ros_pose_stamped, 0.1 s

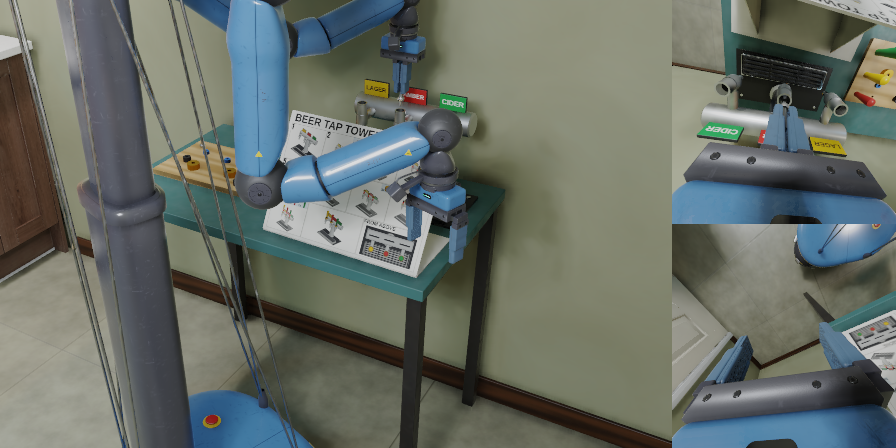R 290 -401 231, 1 -1 -100, 0 100 -1, 94. L 637 46 324, 0 0 -100, -35 94 0, 7. Base. Camera -616 -1202 969, 55 66 -50, 76 -64 -1
right_pose: {position: {x: 0.2899, y: -0.4010, z: 0.2309}, orientation: {x: 0.000, y: 1.000, z: -0.006, w: 0.007}}
right_gripper: {position: 0.0940}
left_pose: {position: {x: 0.6371, y: 0.0460, z: 0.3237}, orientation: {x: 0.177, y: -0.984, z: -0.001, w: 0.002}}
left_gripper: {position: 0.0068}
base: {forward: 0.0000, left: 0.0000, turn_left: 0.000}

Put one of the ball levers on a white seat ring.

right_pose: {position: {x: 0.2897, y: -0.4009, z: 0.2308}, orientation: {x: 0.000, y: 1.000, z: -0.006, w: 0.007}}
left_pose: {position: {x: 0.6360, y: 0.0465, z: 0.3114}, orientation: {x: 0.177, y: -0.984, z: 0.000, w: 0.001}}
left_gripper: {position: 0.0000}
base: {forward: -0.0001, left: -0.0002, turn_left: 0.000}
